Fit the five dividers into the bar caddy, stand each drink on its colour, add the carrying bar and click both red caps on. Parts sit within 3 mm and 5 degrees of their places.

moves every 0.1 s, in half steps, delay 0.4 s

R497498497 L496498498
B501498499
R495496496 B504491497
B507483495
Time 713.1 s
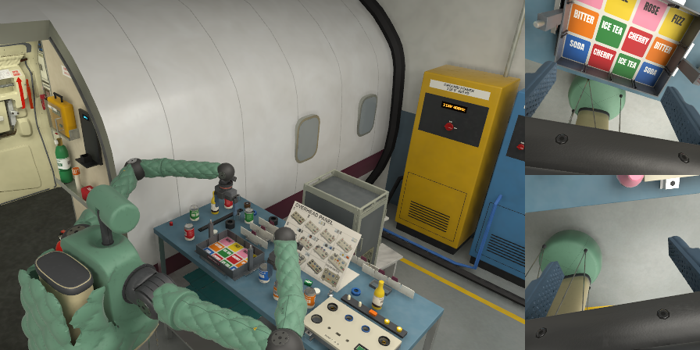C527 R524798598500600500578500438110e515751472 L459791724500600500578500438110e338753758

B511474492
B514467490
B517461488
B518456487
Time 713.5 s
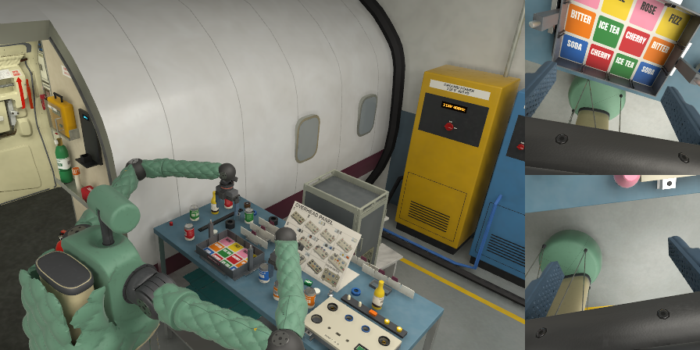C527 R526797597500600500578500437110e516751471 L462791722500600500578500437110e341753757

B520453485
L493494501 B521451485
B520451484
B519452485
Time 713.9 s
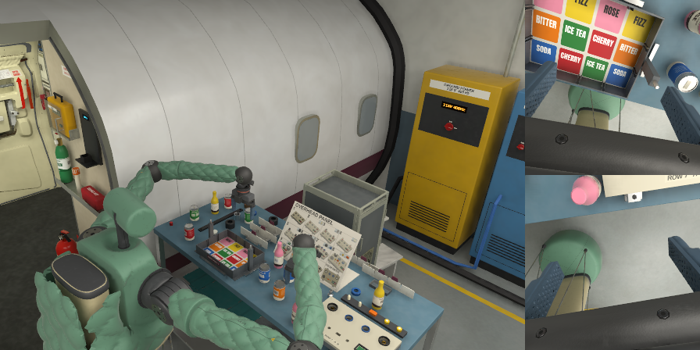C527 R544798586500600500576500435110e528752462 L484792714500600500576500435110e361753753

B519455486
B517461488
B514468489
B511475492
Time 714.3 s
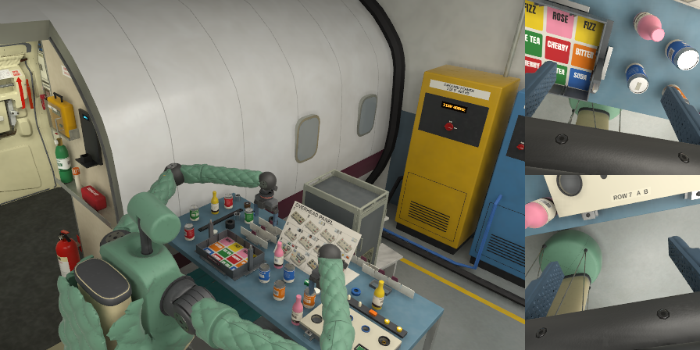C527 R566798571500600500573500431110e544752448 L512791701500600500573500431110e390753746

B507484495
B503491497
hold
hold
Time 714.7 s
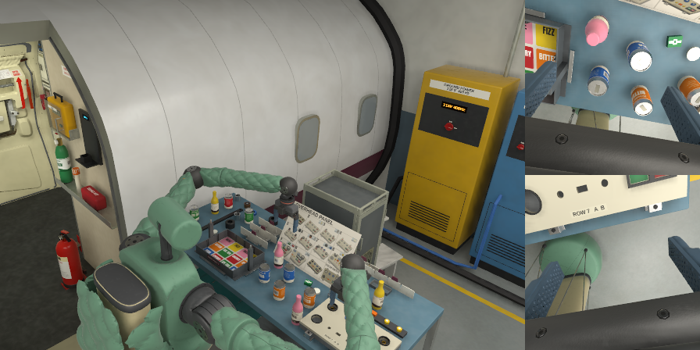C527 R583798558500600500570500429110e558751435 L534791690499600500570501429110e415753739

R499498497
hold
hold
hold
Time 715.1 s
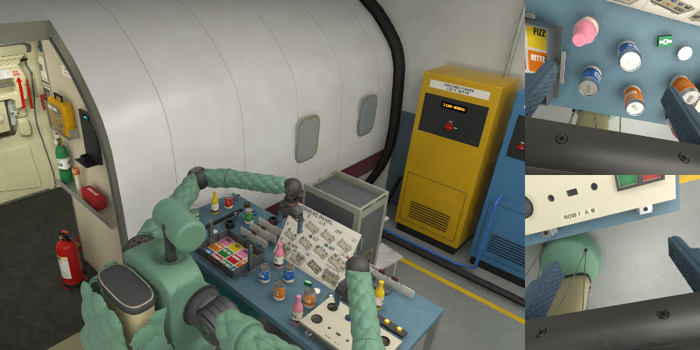C527 R585797555500600500570500428110e561750432 L537791688500600500570500428110e421753737

hold
hold
hold
hold
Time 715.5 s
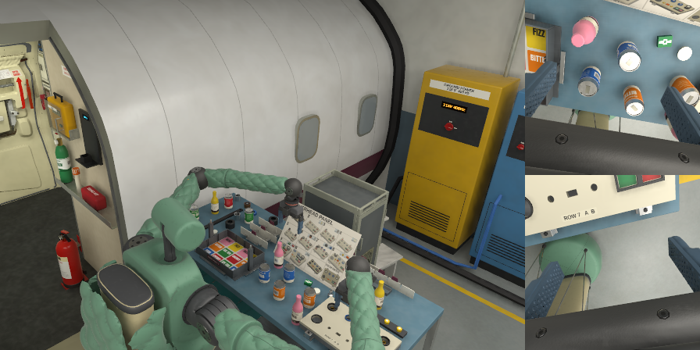C527 R586798555500600500570500428110e561751432 L537791688500600500570500428110e422753737

R499496497 L498498499
R499492497501500498500
R498488499502500496500
R498486499503498497500
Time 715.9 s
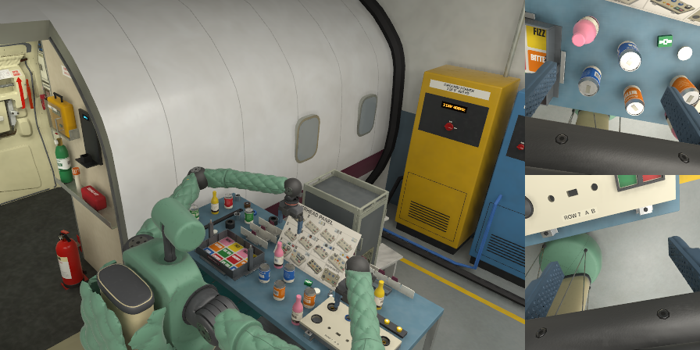C527 R585798556500600500570500428110e561751432 L537791688500600500570500428110e421753737

R498482499503498497500
R498480499502500495500
R500478500503500493500
R499476502505498494500
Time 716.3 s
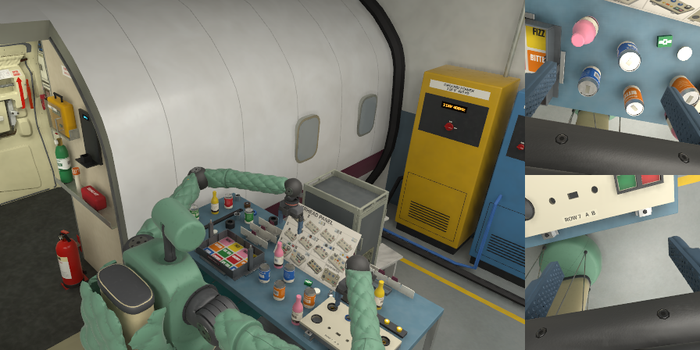C527 R586796556501600501570500429110e561751432 L537791688500600500570500428110e422753737

R499474502505498494500
R502470501505498494500
R502466501506498492500
R500466500507498490500
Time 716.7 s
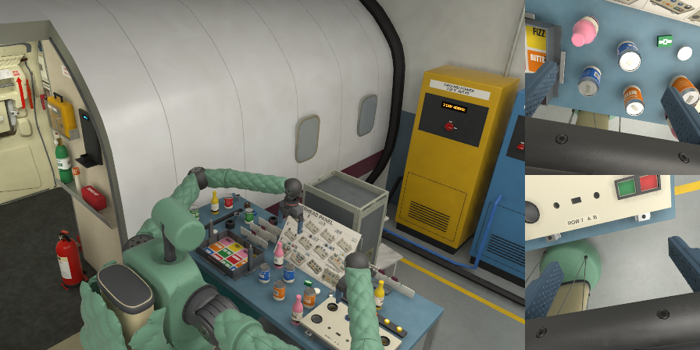C527 R587792556505600504571499429110e560752431 L537791688500600500570500428110e422753737

R499464502507498490500
R499460502507496490500
R500456500508496488500
R500452500508498488500
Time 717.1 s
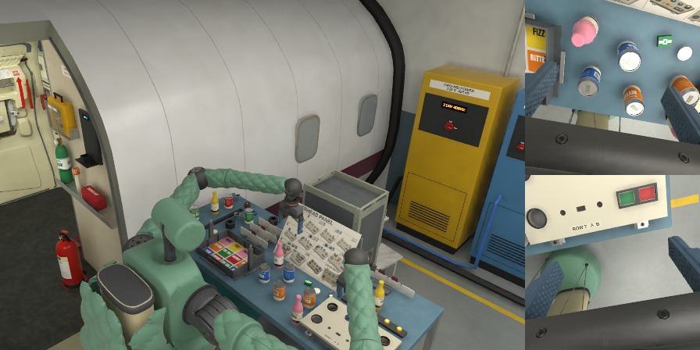C527 R588786557511599508572498430110e560753430 L537791688500600500570500428110e422753737

R500450500508498488500
R498448499508498486500
R498448499508498486500
R498444499511496485500
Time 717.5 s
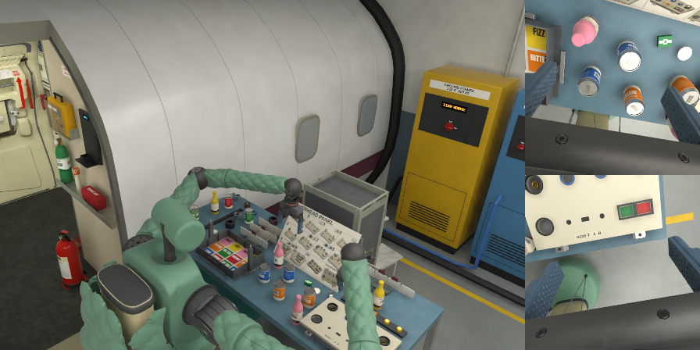C527 R588778558519597514573496432110e560755429 L537791688500600500570500428110e422753737

R495440498512496483500
R494440495509498484500
R494434495510498483500
R490432493511498481500
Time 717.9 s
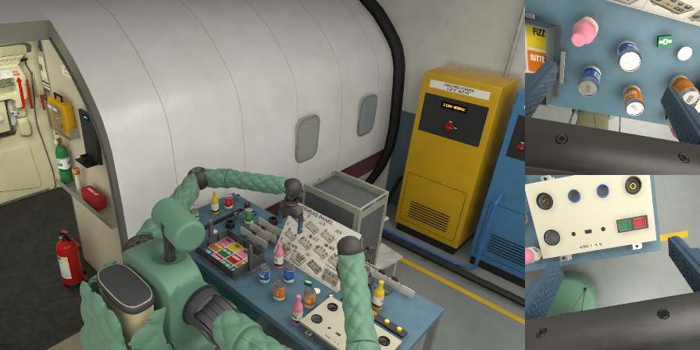C527 R589766558528594521574493433110e559755429 L537791688500600500570500428110e422753737

R488430492511496481500e494498493
R489432491511496481500e494496495
R488430488513498482500e494498495
R484428486513498482500e496504494
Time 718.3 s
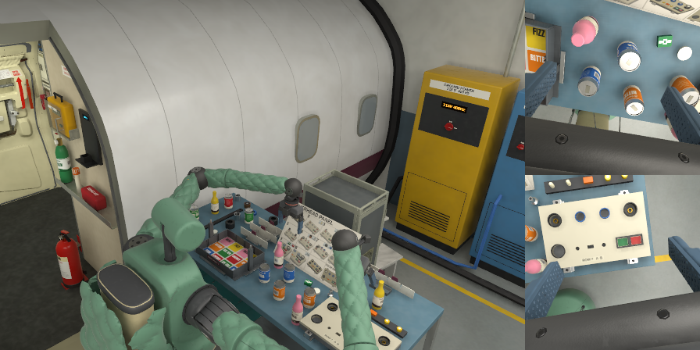C527 R588753558539587529574489434110e558757428 L537791688500600500570500428110e422753737

R481422483514498480500
R478424481512498479500
R477422478513500477500
R473420477514500478500
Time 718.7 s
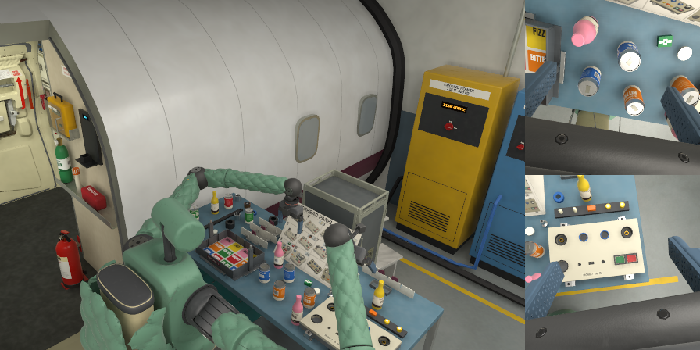C527 R586738556550578538574485434110e558759427 L537791688500600500570500428110e422753737

R470420473514498478500
R469420471513498475500
R468422470513500475500e499506497
R463422465515500476500e497504497
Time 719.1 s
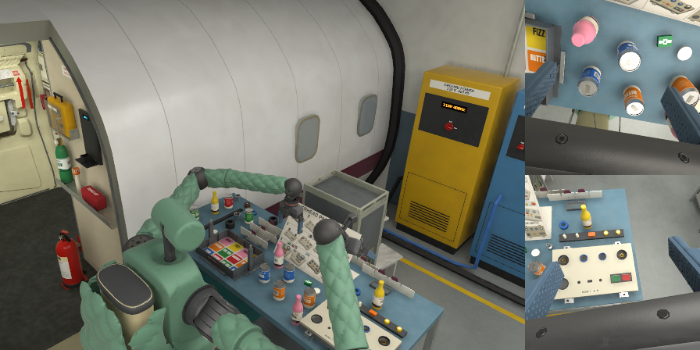C527 R582721551561565545571479433110e558760426 L537791688500600500570500428110e422753737

R458422461515500476500e504512502
R452416456519500473500
R450416455520500476500
R446412454524498476500
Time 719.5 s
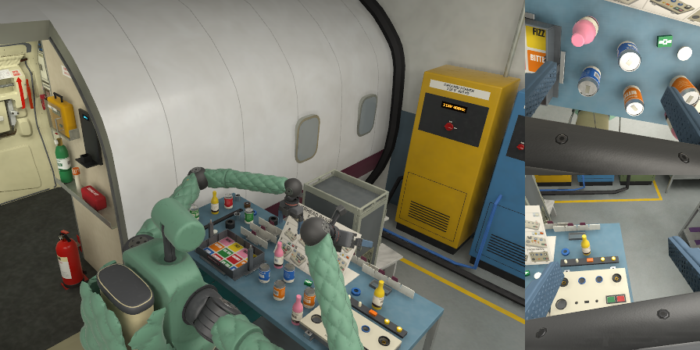C527 R576705545571548552568474431110e557762426 L537791688500600500570500428110e422753737

R436400449531496475500
R425390442540492474500
R407368429555482472500
R386352413570468472500
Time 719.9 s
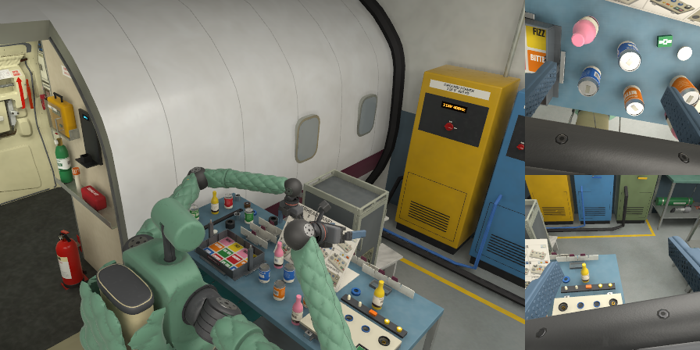C527 R567687535578526557563473427110e557764426 L537791688500600500570500428110e422753737

R374350401578454474500
R369366396576444473500
R378392400569438474500
R397420413558440474500
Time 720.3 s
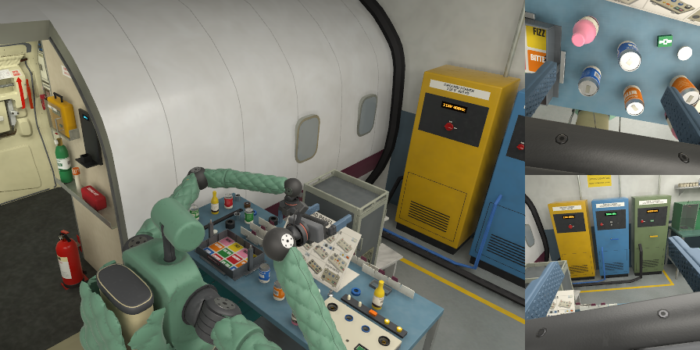C527 R549661520572488568567487427110e558766427 L537791688500600500570500428110e422753737

R420446430547446475500e575524600
R432464442537450477500e575520605
R440474448532452477500e569516609
R444480448532454477500e564512611
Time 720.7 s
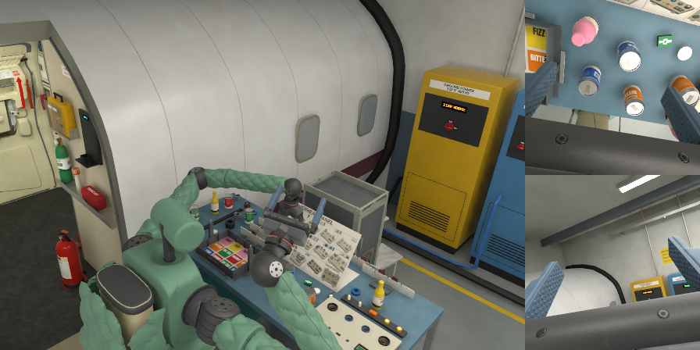C527 R522635498536439571591505459110e566770435 L537791688500600500570500428110e422753737

R447486447530456478500e559508611
R450492446528456478500
R453498443528456478500
R459502441528456478500
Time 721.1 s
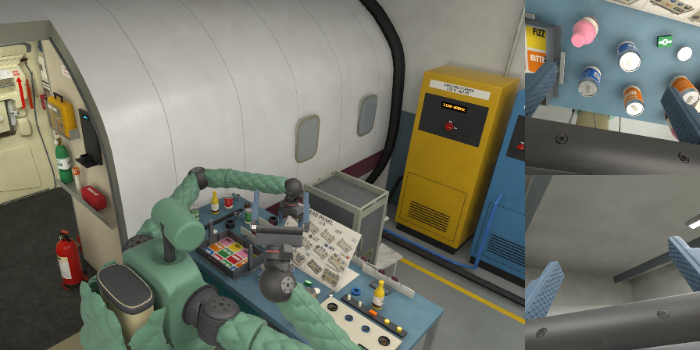C527 R509628485499418558600495494110e579773452 L537791688500600500570500428110e422753737

R460506438527456475500
R464510440526456477500
R468514439526456477500
R474520437525456474500
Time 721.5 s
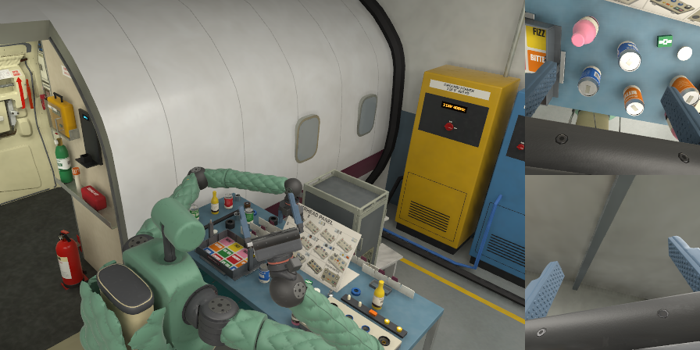C527 R499627472470411534595477523110e589772471 L537791688500600500570500428110e422753737

R480524438524458476500e519486612
R484526440524458476500e513482607
R487530441525458474500e507476609
R492532446522460475500e503476605
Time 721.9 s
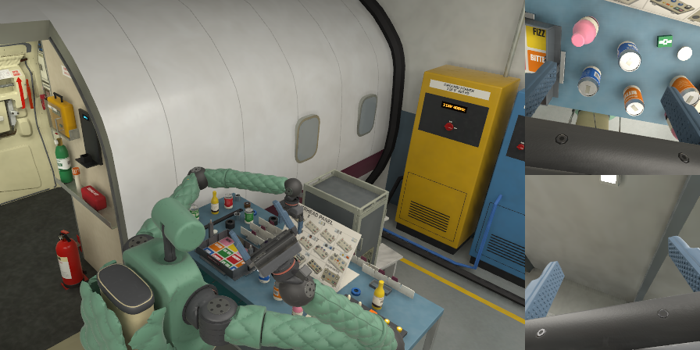C527 R493631458448414503577455545110e596766493 L537791688500600500570500428110e422753737

R495536449522460475500e499482594
R500536452522460475500e495484583
R505536456522462475500e494488572
R508538458522462475500e493494567
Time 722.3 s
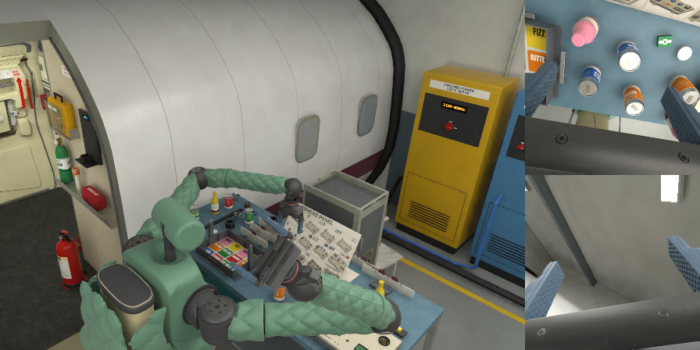C527 R491638444438427471551434555110e598758515 L537791688500600500570500428110e422753737

R516538461522462477500e490496559
R515538467522464477500e489494559
R519536473520466476500e485490561
R521534479520468476500e483490561
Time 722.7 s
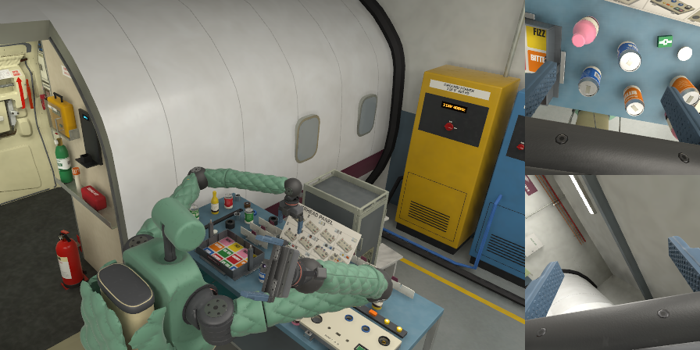C527 R493646434438447442521418554110e595746538 L537791688500600500570500428110e422753737

R523532484519468478500e481490562
R527532488519468478500
R529528494518468480500
R529526498518470480500
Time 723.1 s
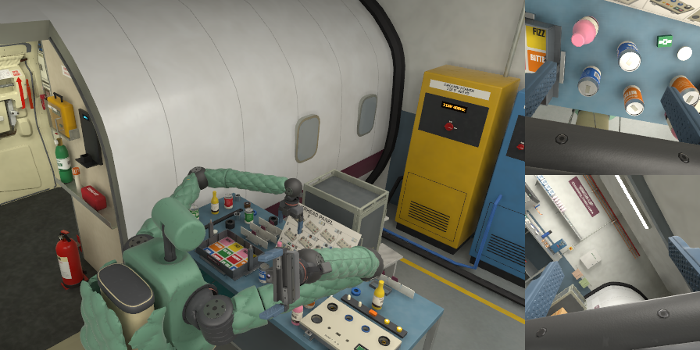C527 R499655428449467420492410542110e590737554 L537791688500600500570500428110e422753737

R527524504518470480500
R529524504518472480500
R531520510517472481500
R529516513516474483500
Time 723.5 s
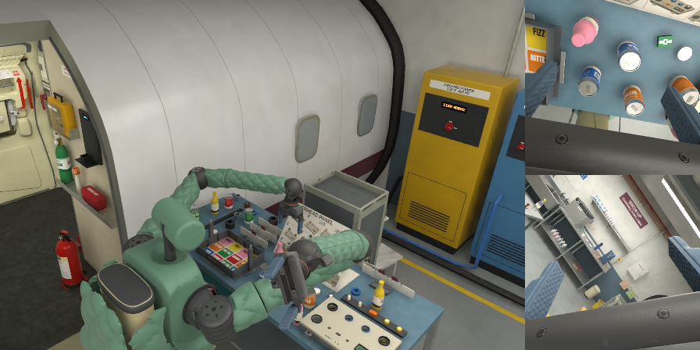C527 R507662426467487407469408524110e583727567 L537791688500600500570500428110e422753737

R527514517516474483500e464488554
R525512518515476482500e467492549
R525510518515476482500e464490550
R523510522516476485500e462490549
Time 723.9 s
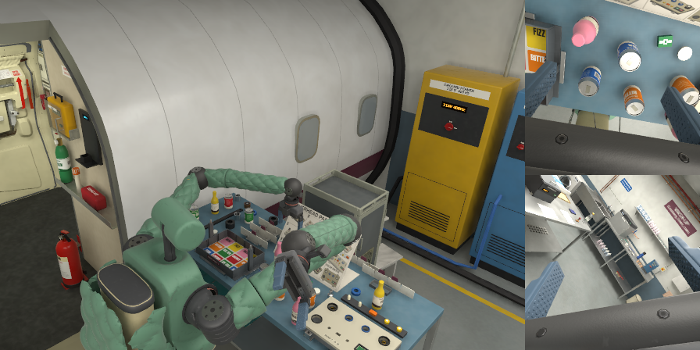C527 R514667428486503401453412504110e574718579 L537791688500600500570500428110e422753737

R522506523515478487500
R520504524512480488500
R518504524512480488500
R515502525512480488500
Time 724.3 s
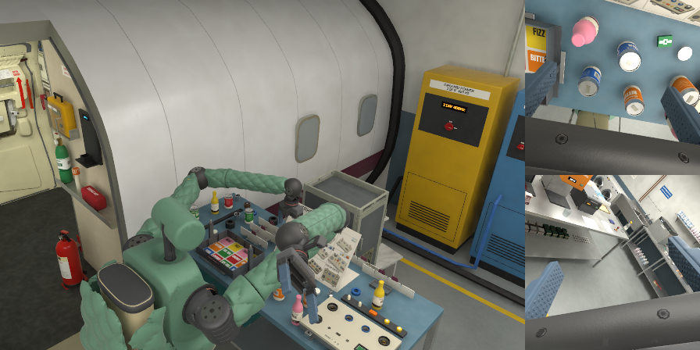C527 R521670432506515401443419484110e564711588 L537791688500600500570500428110e422753737

R513500524510482487500
R513500524509484489500
R512500523510486492500
R510498522510486492500e477506531
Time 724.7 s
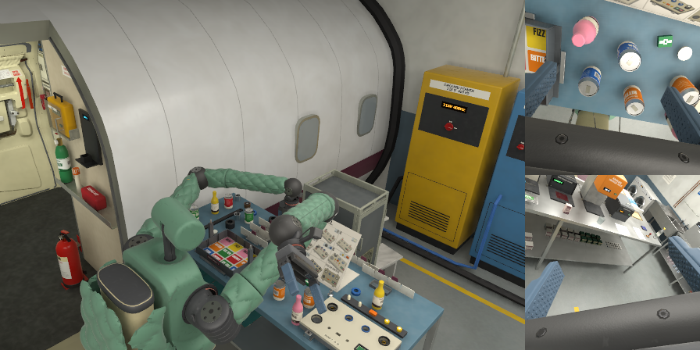C527 R526672438523523405439427468110e555705595 L537791688500600500570500428110e422753737

R508498521508486493500e479506528
R507498519508486493500
R505498518507488494500
R503496517505490494500
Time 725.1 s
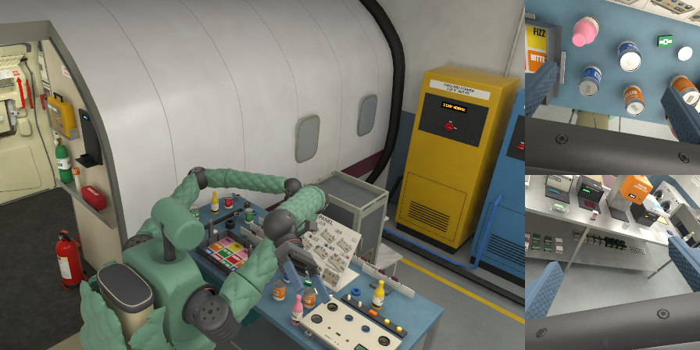C527 R529672443535528411439435455110e546700601 L537791688500600500570500428110e422753737

R502496514505492494500
R503498512504492495500
R502498510503494497500
R501498507503494497500
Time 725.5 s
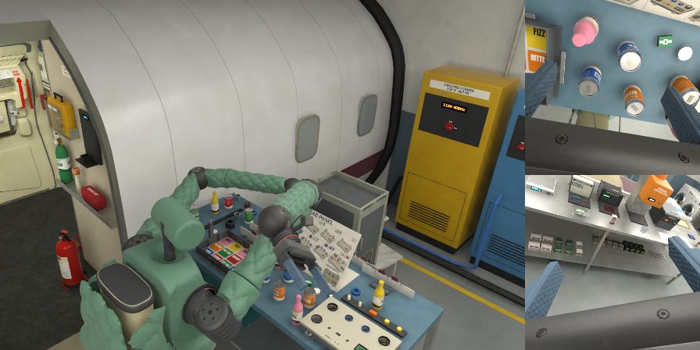C527 R531672448545530416440441446110e540697604 L537791688500600500570500428110e422753737

R500498504503496497500
R499498502503498499500
R500498500
hold
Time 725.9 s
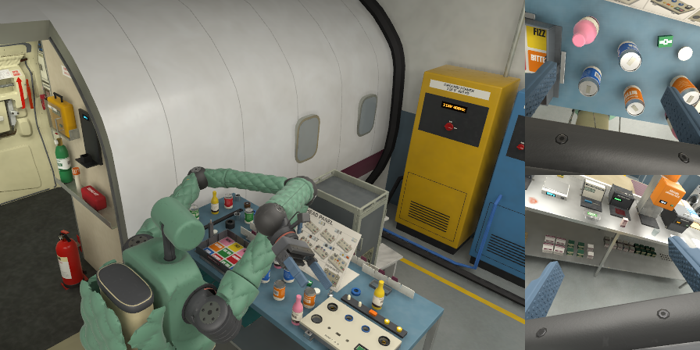C527 R532672451551531420441444441110e536695606 L537791688500600500570500428110e422753737

R499498497
hold
hold
hold
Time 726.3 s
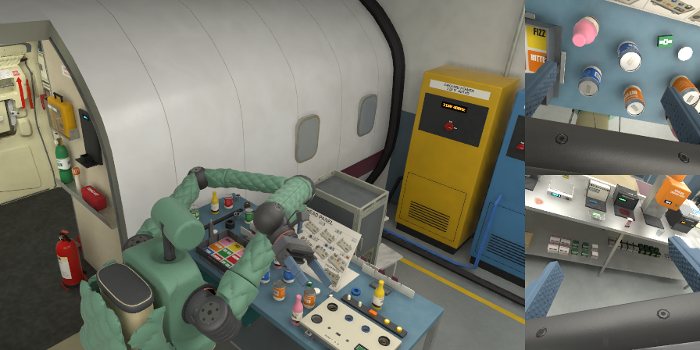C527 R532672452552532421442446440110e534695607 L537791688500600500570500428110e422753737

hold
R497498497
R496498494
R496498494
hold
R497498497
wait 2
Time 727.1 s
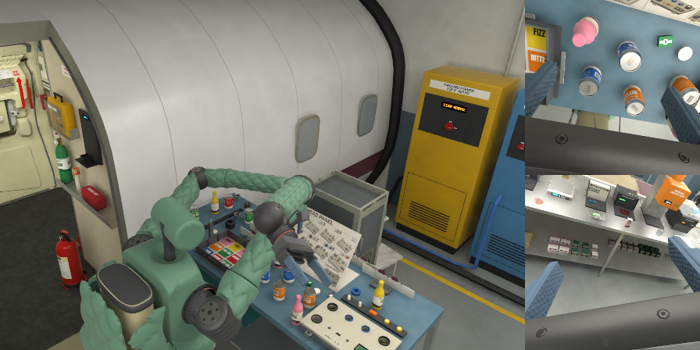C527 R532672452552532421442446440110e534694607 L537791688500600500570500428110e422753737

R500498496501498498500
R505494489499496497500
R512490483498494499500
R519486478496490498500
R527480470495486496500
R534476465496484494500e481476489
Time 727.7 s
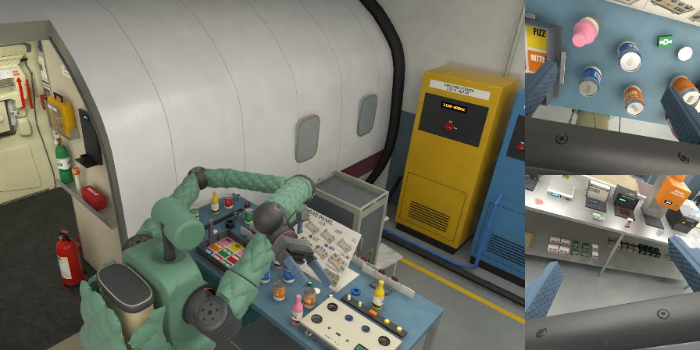C527 R532672452553532421442446439110e534694606 L537791688500600500570500428110e422753737

R539472463494482493500e475470487
R542468462493480490500e471464482
R544464461492480488500e466458478
R544464461491480487500e462458476
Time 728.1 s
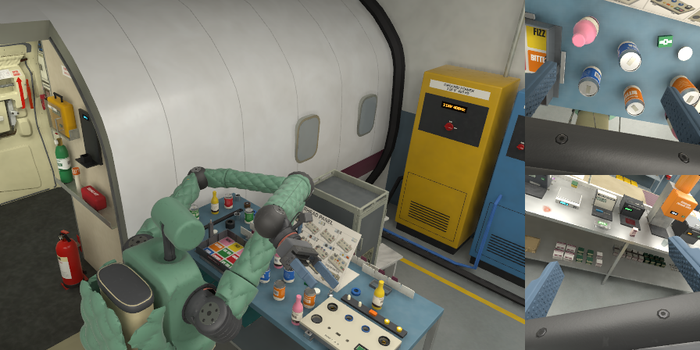C527 R537669447559529424445445437110e531688603 L537791688500600500570500428110e422753737

R546458462490480484500e458458472
R543456463489480482500e456458467
R540454465489480482500e456458467
R536454468490482482500e458462467
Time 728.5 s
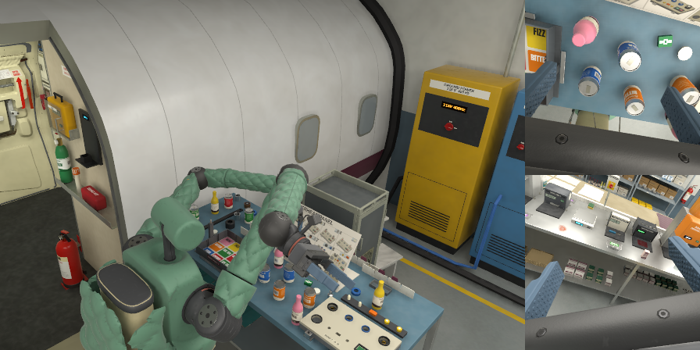C527 R547662439571521432451446432110e524677595 L537791688500600500570500428110e422753737

R530456472491486481500e457466469
R524458476491488481500e460472473
R521458479492488483500e465476475
R515462481494490484500e471480478
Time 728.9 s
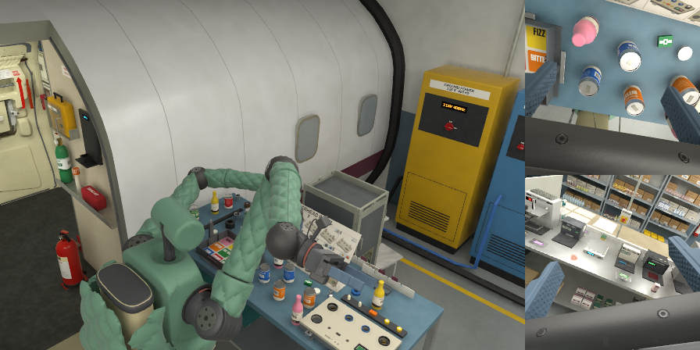C527 R557653431582507443455446429110e513665585 L537791688500600500570500428110e422753737

R511468485495494487500e474484484
R505478489496496489500e483492494
R502482495497496492500e492496498
R500490496e498502504
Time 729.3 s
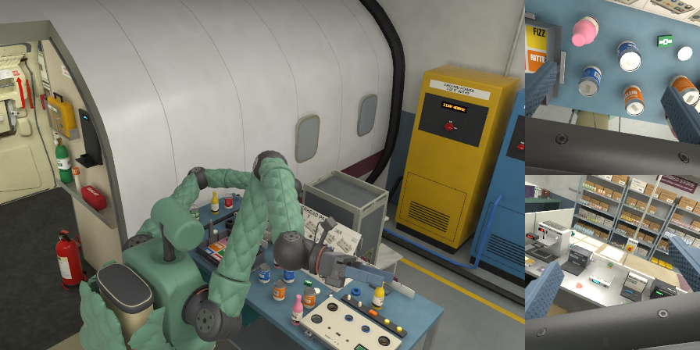C527 R564645426587493451455448428110e503656575 L537791688500600500570500428110e422753737

hold
R496498498
hold
hold
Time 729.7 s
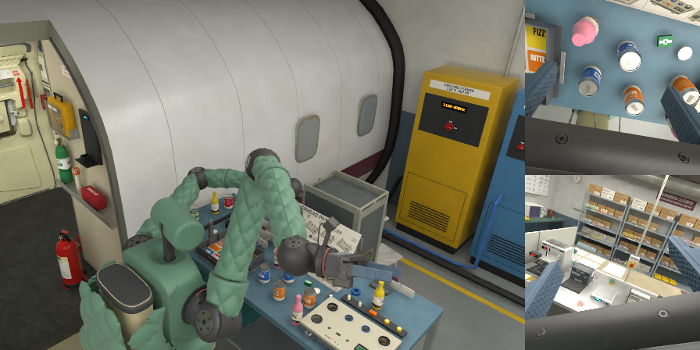C527 R566640424588484455454449427110e498652570 L537791688500600500570500428110e422753737

hold
hold
R496496500
hold
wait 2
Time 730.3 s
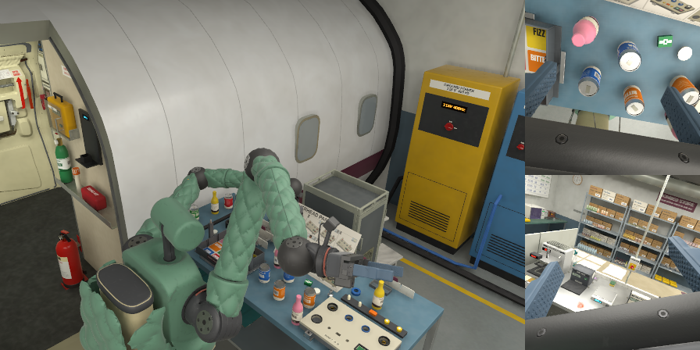C527 R566639423588484455454449427110e497652570 L537791688500600500570500428110e422753737

R495498498
R495498496501500498500
hold
R496496494501500498500
R493494490502500496500e520508509
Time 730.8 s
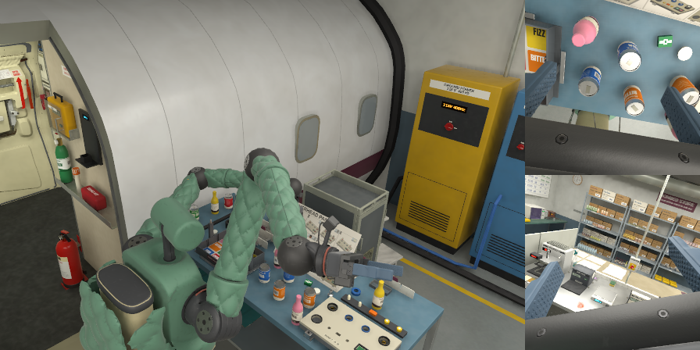C527 R566639424588484455454449427110e497652570 L537791688500600500570500428110e422753737

R492492488502502495500e527510508
R494492484502502495500e527510508
R493492481503502493500e529510504
R489490480502502490500e532512502
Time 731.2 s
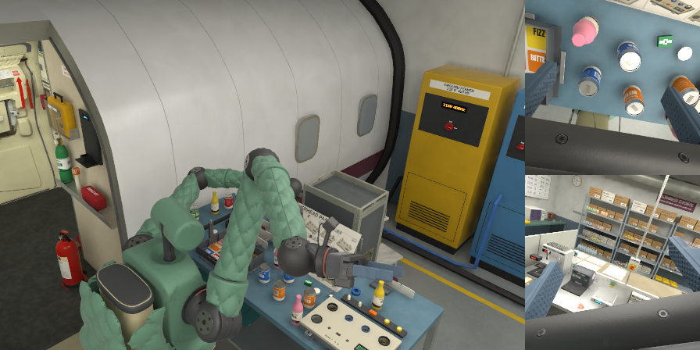C527 R566639423588483455453450427110e497652569 L537791688500600500570500428110e422753737

R488488479502502490500e535512501
R487486476503502488500e538512500
R487484474503502488500e541514497
R486482474501502487500e544516496
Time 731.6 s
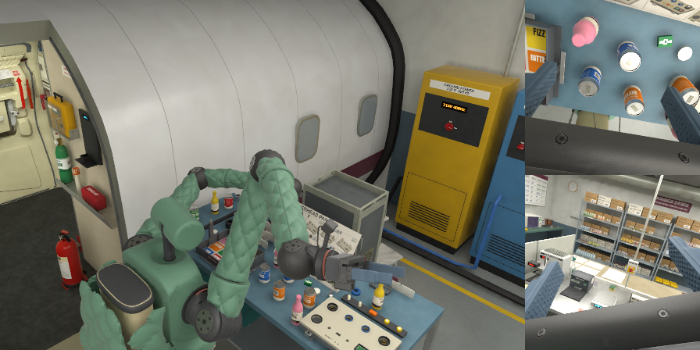C527 R565637420586480454450454427110e502653568 L537791688500600500570500428110e422753737

R483482475502502486500e546516495
R479480473501502483500e549518494
R478476470501504483500e552520491
R478474472499502482500e555522490
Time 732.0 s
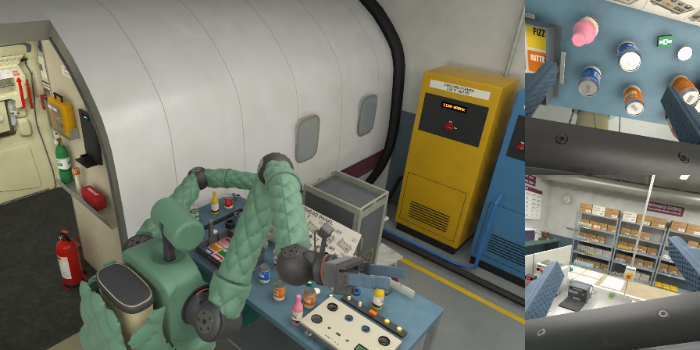C527 R563635415584474452445460427110e508654565 L537791688500600500570500428110e422753737

R474474475498502481500e557524486
R470472473498502481500e559526485
R470468475496502480500e560528484
R468466479494502480500e563530483
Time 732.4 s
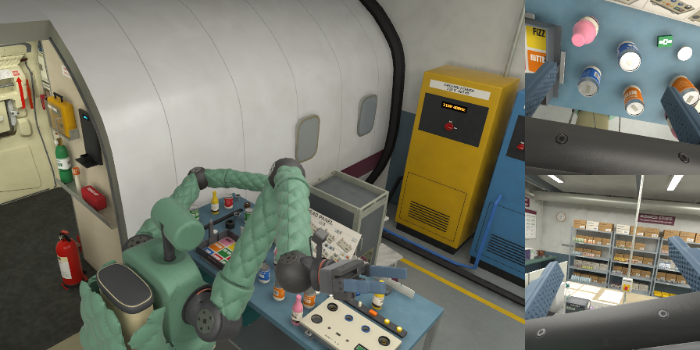C527 R559630409579464450439468427110e517656560 L537791688500600500570500428110e422753737

R466464482493502481500e564532481
R465462486491502481500e565536479
R465460490489500480500e566540475
R463460494487500481500e565540473
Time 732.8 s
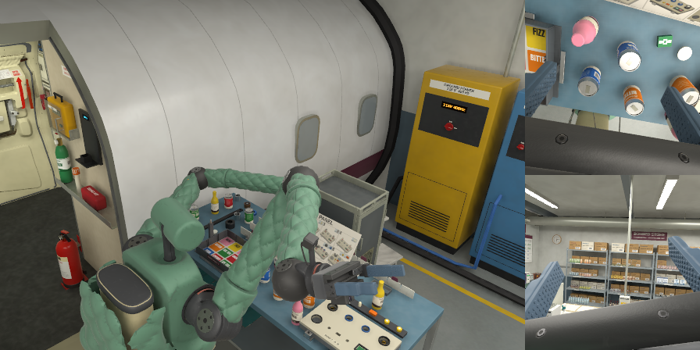C527 R554625403572453450434475429110e528659553 L537791688500600500570500428110e422753737

R462458500484500482500e564542470
R464458506482498481500e564546470
R466456513481498483500e563550467
R469456521478496486500e564552466
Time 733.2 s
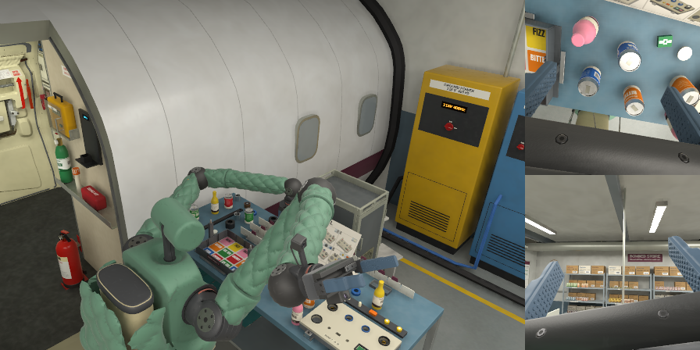C527 R547617400565440453431480430110e540665545 L537791688500600500570500428110e422753737

R471456529475496487500e562554460
R473458534475494488500e562558460
R477460540472492489500e559560457
R483464547471492491500e555562457
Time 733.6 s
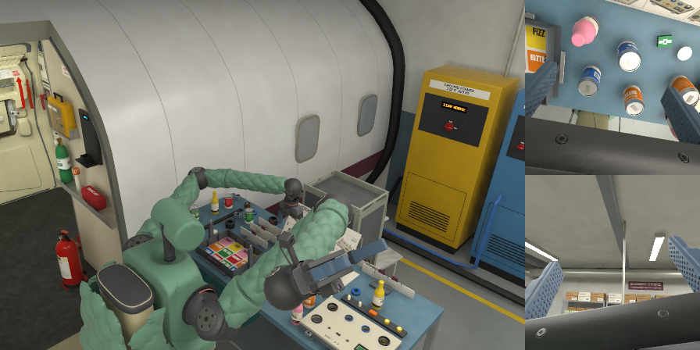C527 R541608402557426463429480432110e552673536 L537791688500600500570500428110e422753737

R488468554469492495500e554564454
R495472564467490496500e553568452
R501478566465488499500e547568449
R508484570465488504500e544570447
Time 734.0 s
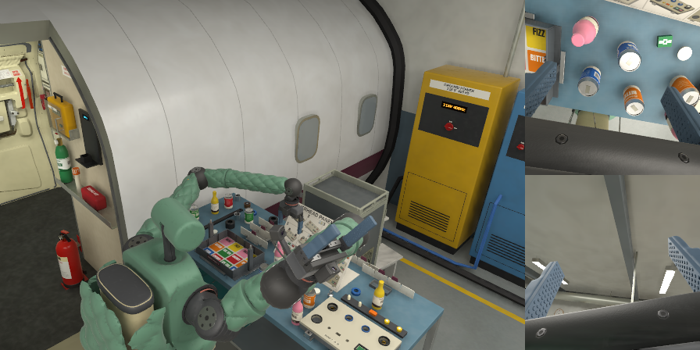C527 R537599410552417481431472434110e563683524 L537791688500600500570500428110e422753737

R512490574464488506500e541572444
R517498578463488509500e537574442
R520506577464488512500e531572442
R521510575467488514500e526572439
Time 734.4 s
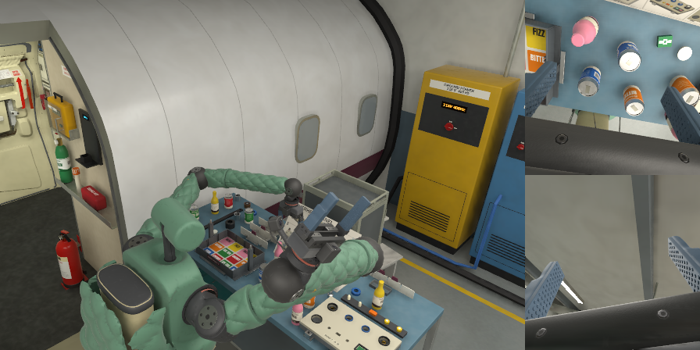C527 R537595424552415506436456437110e573695511 L537791688500600500570500428110e422753737

R518512576469490515500e520570437
R519514575470492517500e515568434
R522518572472492518500e508566433
R528524572473492521500e505568432
